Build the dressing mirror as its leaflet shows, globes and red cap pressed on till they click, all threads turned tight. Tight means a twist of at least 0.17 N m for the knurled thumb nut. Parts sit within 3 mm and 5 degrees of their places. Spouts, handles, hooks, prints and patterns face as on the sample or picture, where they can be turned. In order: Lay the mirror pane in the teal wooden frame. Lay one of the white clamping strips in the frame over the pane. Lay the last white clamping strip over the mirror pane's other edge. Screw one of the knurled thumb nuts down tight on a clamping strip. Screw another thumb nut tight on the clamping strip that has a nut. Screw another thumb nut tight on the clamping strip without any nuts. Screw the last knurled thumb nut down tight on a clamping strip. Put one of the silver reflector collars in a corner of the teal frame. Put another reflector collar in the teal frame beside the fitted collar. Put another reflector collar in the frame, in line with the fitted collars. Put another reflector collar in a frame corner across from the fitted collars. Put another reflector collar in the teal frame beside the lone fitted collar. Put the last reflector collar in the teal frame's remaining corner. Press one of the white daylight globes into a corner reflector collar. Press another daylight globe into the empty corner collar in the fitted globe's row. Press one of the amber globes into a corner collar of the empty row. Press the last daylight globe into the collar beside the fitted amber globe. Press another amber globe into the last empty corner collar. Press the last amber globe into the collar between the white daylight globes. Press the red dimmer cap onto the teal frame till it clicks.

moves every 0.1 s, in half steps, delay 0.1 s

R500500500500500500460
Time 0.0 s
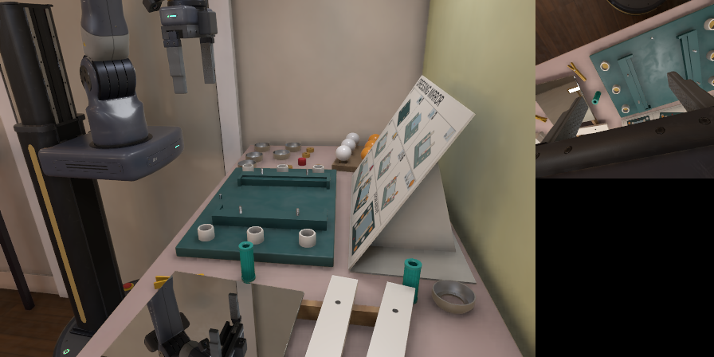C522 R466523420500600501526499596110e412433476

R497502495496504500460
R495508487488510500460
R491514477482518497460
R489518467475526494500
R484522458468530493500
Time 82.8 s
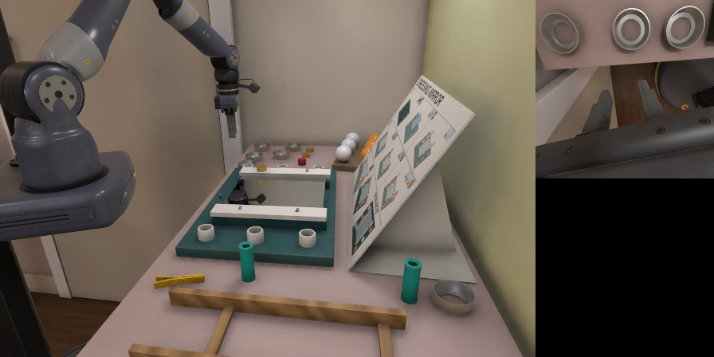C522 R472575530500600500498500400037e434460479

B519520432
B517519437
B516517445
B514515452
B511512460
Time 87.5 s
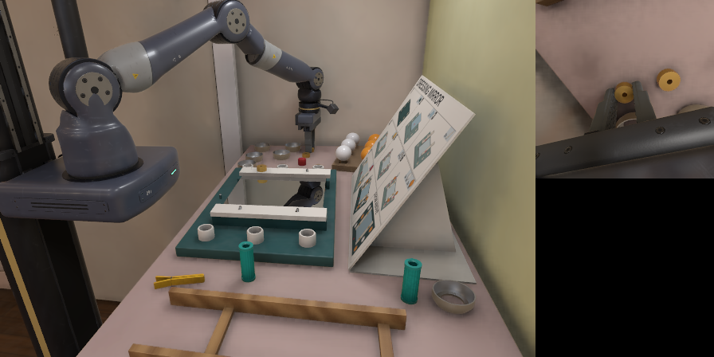C522 R530594539499600500463500407023e474493491

R497476499
R499452498
R499426498
R496404498
R486390497
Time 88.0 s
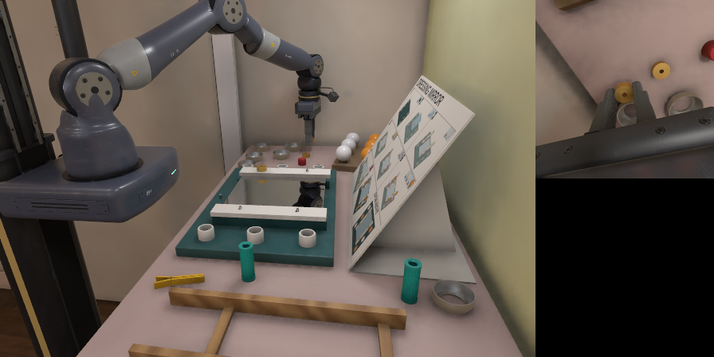C522 R530582539499600500463500407023e472487490

R472390489500498500500
R457424456500494500500
R450470416500490500500
R462496385498488501500
R479498375498486501500
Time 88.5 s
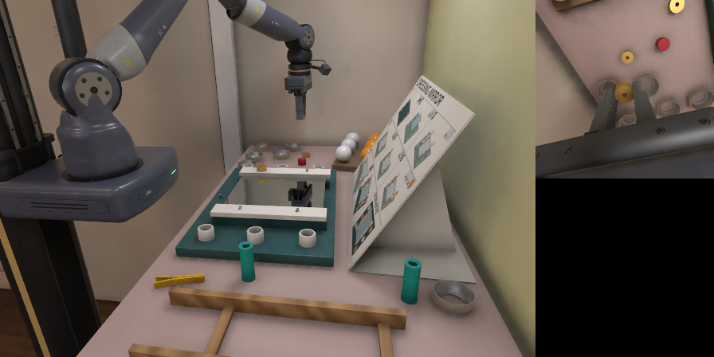C522 R522564530500600501467501406023e464466482

R490500371500484500500
R492500370500484500500
R494498373498486501500
R495498379497486499500
R496500388497488499500
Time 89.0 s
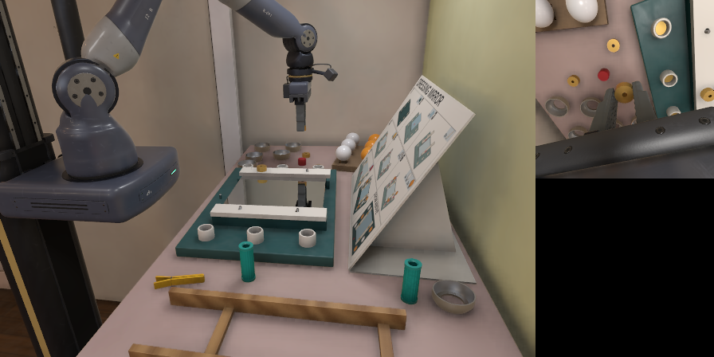C522 R519564493499600501481500402023e461453464

R497502397500488500500
R498504410500490500500
R498506419500492500500
R497510432498492501500
R497514441498494501500
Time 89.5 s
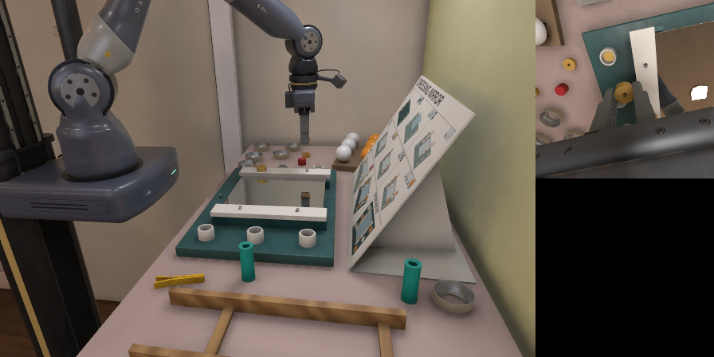C522 R519566468499600501491501400023e460449451

R498520457499496498500
R498522473499496498500
R499520487
R500516496500500500500
R497508499
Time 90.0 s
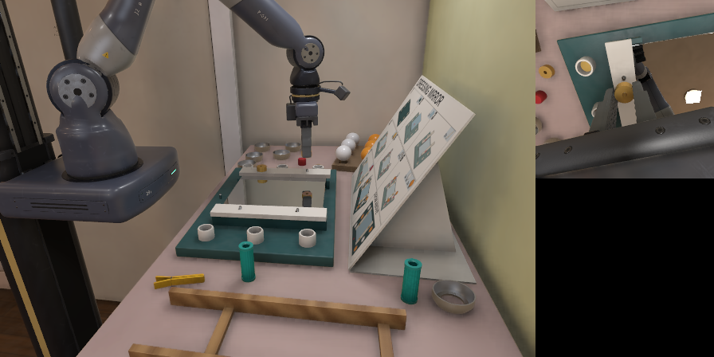C522 R519571460499600500495500400023e463450448

hold
hold
R499498498
R499502498
R500516500
R501530502
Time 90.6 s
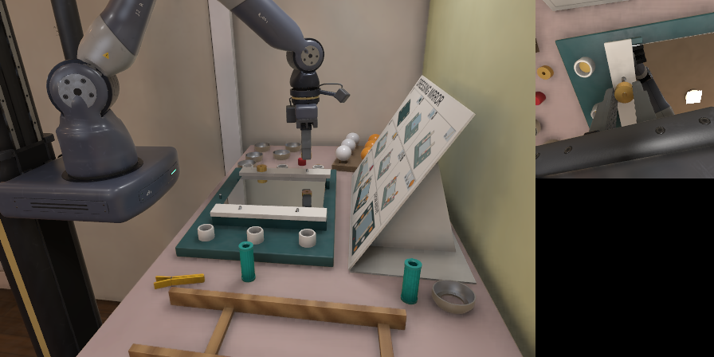C522 R519572460500600500494500400023e463451448

R500532500
R499524498
R497516499
R497510499
R497506499
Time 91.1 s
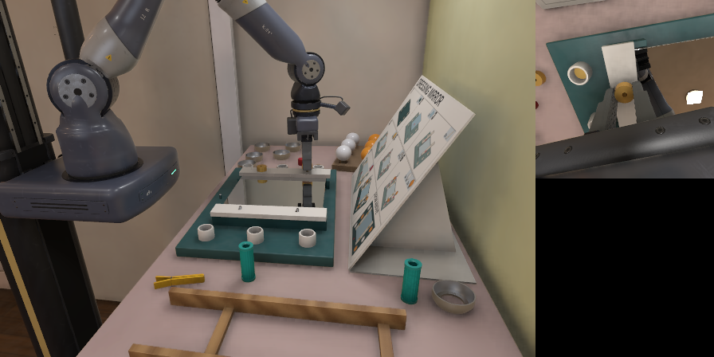C522 R519579460499600500494500400023e468454449

R499502498
hold
hold
R499500498500520500500
R499500498500558500500
R499500498500584500500
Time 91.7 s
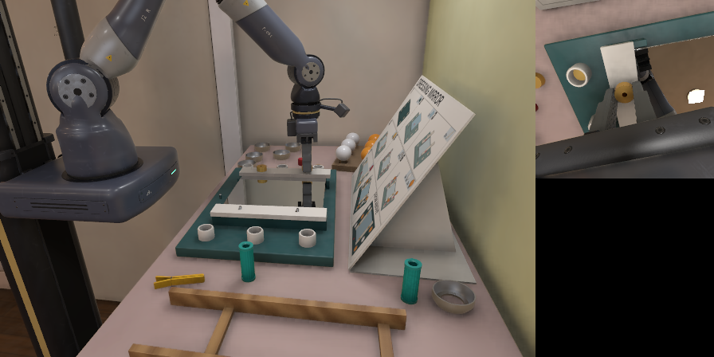C522 R519580460499600500493500400023e468455449

R499502498500592500500
R499502498500592500500
R499502498500594500500
R499500498500594500500
R498502497502594499500
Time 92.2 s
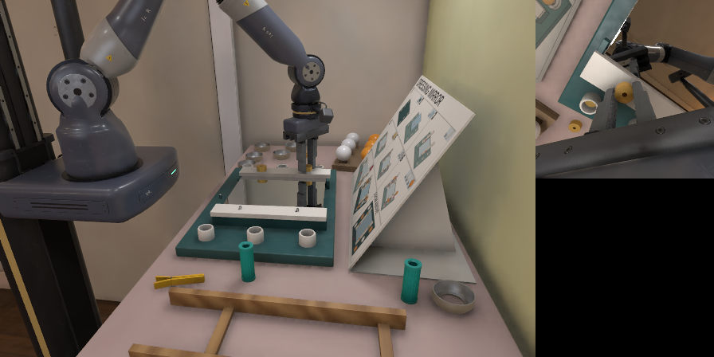C522 R519580461499600500420499441023e468455449

R498502497502594499500
R496500498500594500500
R496500498500592500500
R496502498500592500500
R496502498500594500500
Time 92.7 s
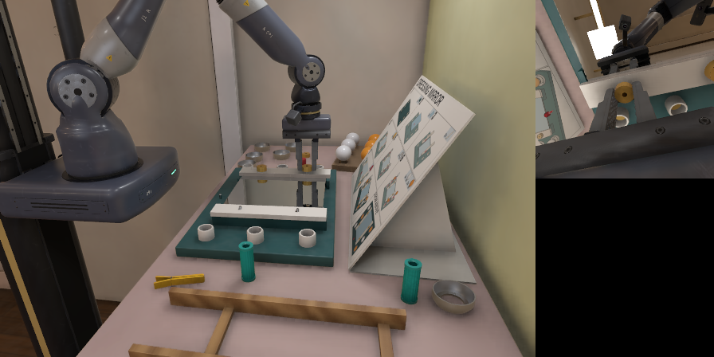C522 R519580461499600500403499523023e468455449

R496502498500592500500
R496502498500594500500
R496500498500594500500
R496502498500592500500
R495502499500594500500
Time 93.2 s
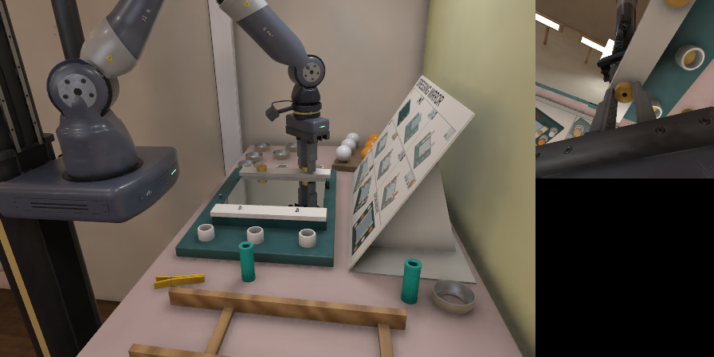C522 R519580461499600500455499589023e468455449

R495502499500592500500
R496502500500592500500
R496500500500594500500
R496502500500594500500
R496502500500594500500
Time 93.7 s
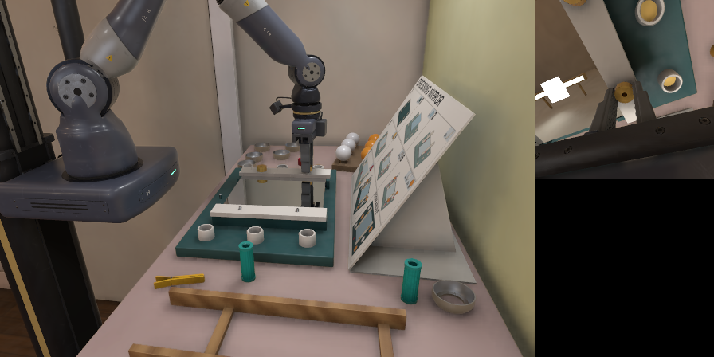C522 R519580460499600500539500592023e468455449

R496502500500592500500
R496500500500594500500
R496500500500594500500
R497502499500592500500
R498502501500594500500
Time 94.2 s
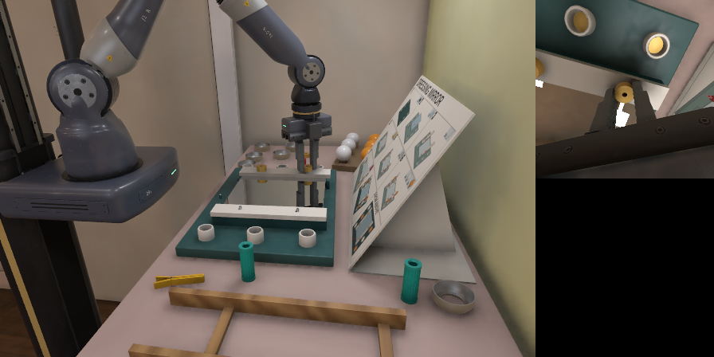C522 R519580460499600500596501529023e468455449

R498502501500594500500
R498502501500592500500
R498500501500592500500
R498500501500592500500
R498502501500592500500
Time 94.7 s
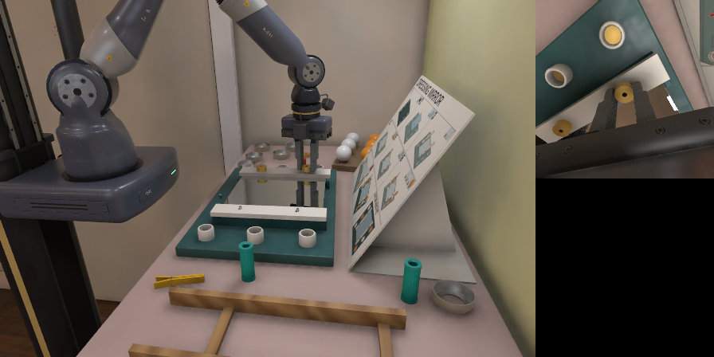C522 R519580460499600500588501453023e468455449

R498502501502590499500
R498502501502558499500
R500502500500522500500
R500502500500504500500
hold
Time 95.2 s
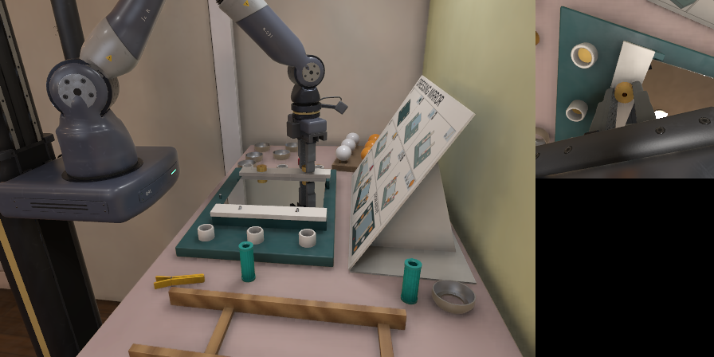C522 R519580460499600500538500407023e468455449

R499498498
hold
hold
hold
R499500498500500500510
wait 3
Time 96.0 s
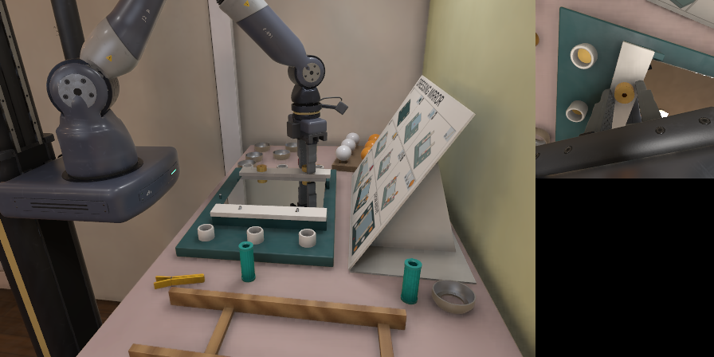C522 R519581460499600500537500407033e468455449

R497498499500498500500
R498498501500466500500
R498500501500420500500
R499500498500394500500
R499500498500388500500
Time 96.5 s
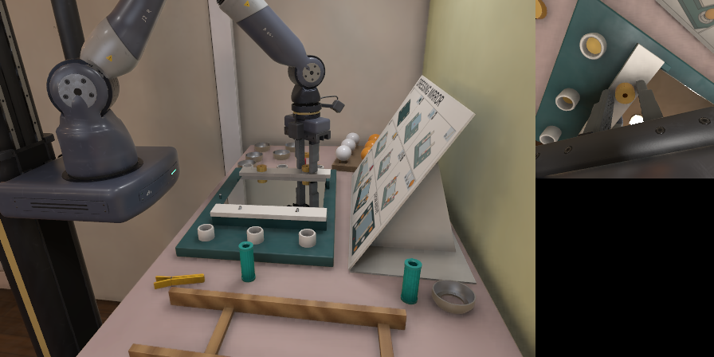C522 R519581461499600500569500428033e468455449

R497500499500386500500
R497498499500386500500
R497498499500388500500
R499498498500388500500
R499500498501386502500
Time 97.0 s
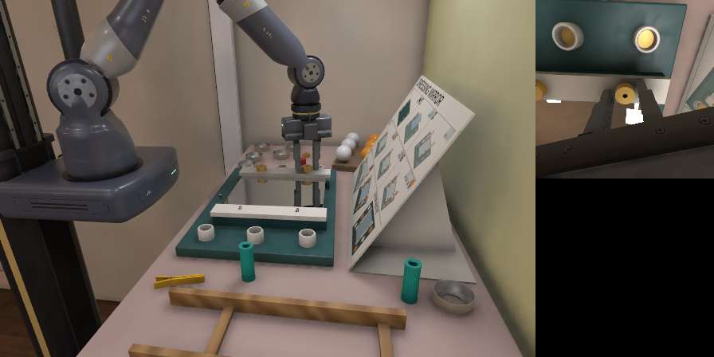C522 R519581461500600500597500524033e468455449

R499498498501388502500
R497498499500386500500
R497498499500388500500
R499500498500388500500
R499500498500386500500
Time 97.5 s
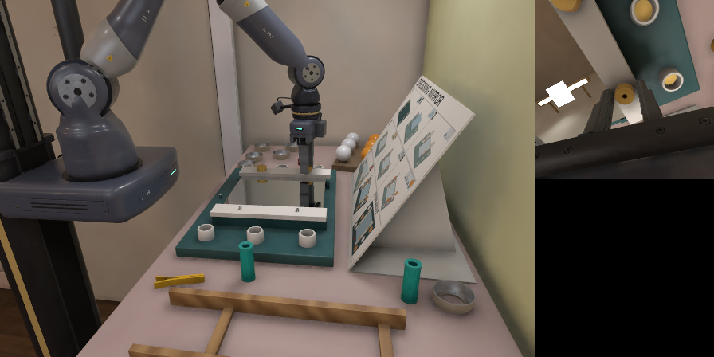C522 R519581461499600500528500596033e468455449

R499498498500386500500
R497498499500386500500
R497498499500388500500
R497498499500388500500
R499498498500388500500
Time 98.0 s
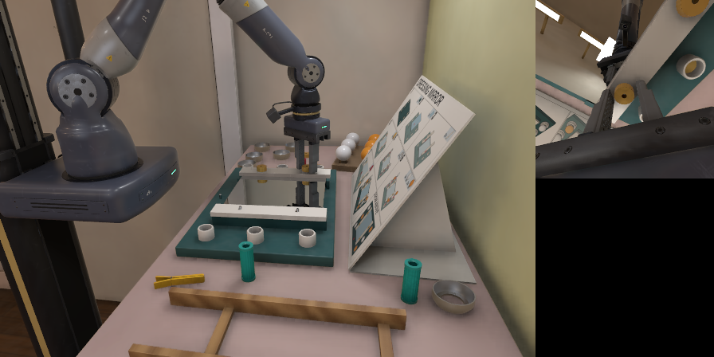C522 R519581461499600500430500571033e468455449

R499500498500388500500
R499500498500388500500
R499498498500386500500
R497498499500388500500
R497498499500388500500
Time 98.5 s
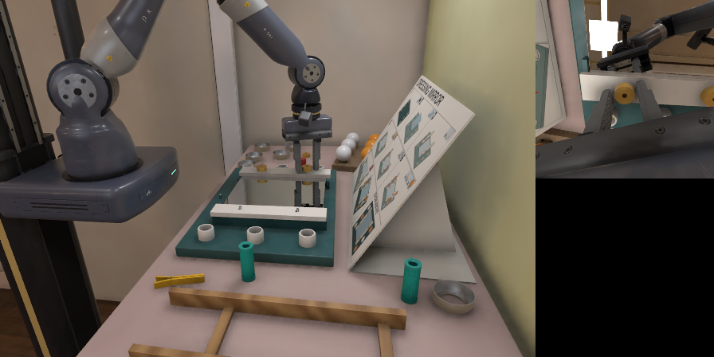C522 R519581460499600500403499474033e469455449

R499498498500422500500
R499498498500466500500
hold
hold
R499500498500500500467
hold
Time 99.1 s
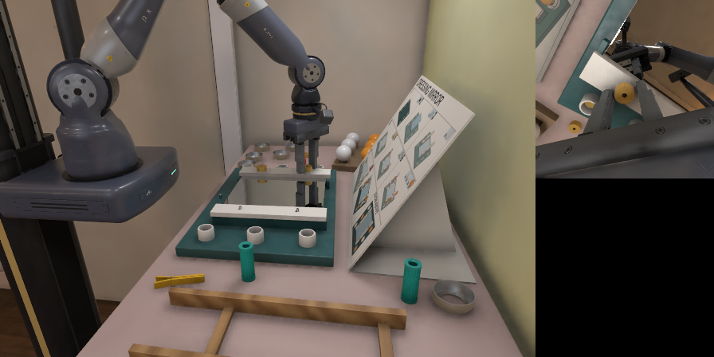C522 R519581460499600500425499434033e468455449

hold
R497498499
R497498499500512500500
R497498499500552500500
R497498499499588498500
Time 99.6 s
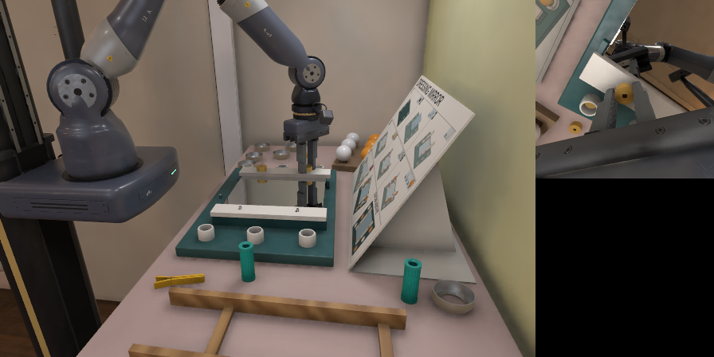C522 R519581460499600500423499436023e469455449

R497498499499602498500
R497498499502602499500
R497498499502604499500
R497498499502604499500
R497498499500604500500
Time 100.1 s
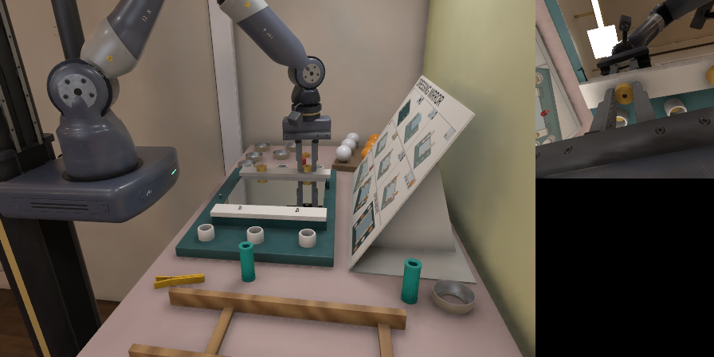C522 R519581460499600500401499511023e469455449

R497498499500604500500
R497498499500604500500
R497498499500604500500
R497498499500606500500
R497498499500604500500
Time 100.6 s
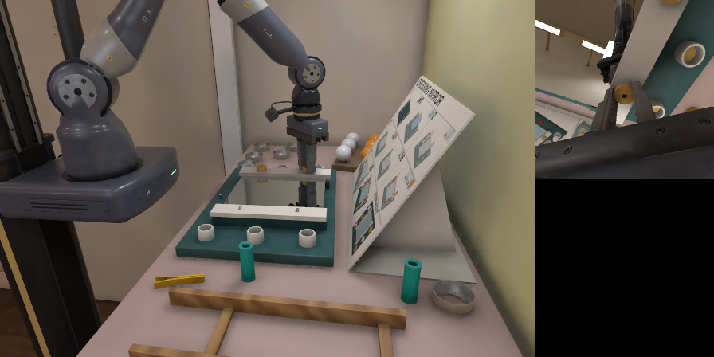C522 R519581460499600500453499588023e469455449

R497498499500602500500
R497498499500602500500
R497498499499604498500
R497498499499604498500
R497498499500602500500
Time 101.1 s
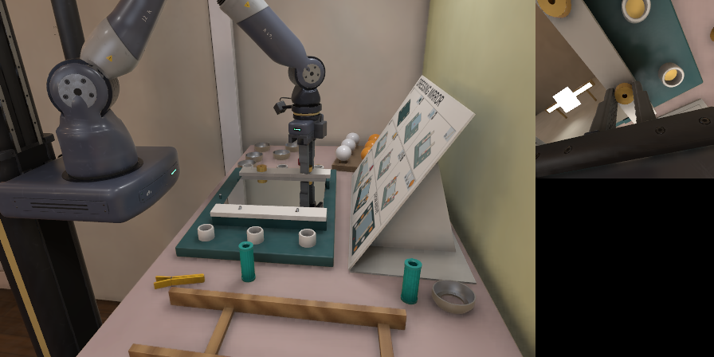C522 R519581460499600500555500583023e469455449

R497498499500604500500
R497498499500606500500
R497498499502606499500
R497498499502604499500
R497498499500604500500
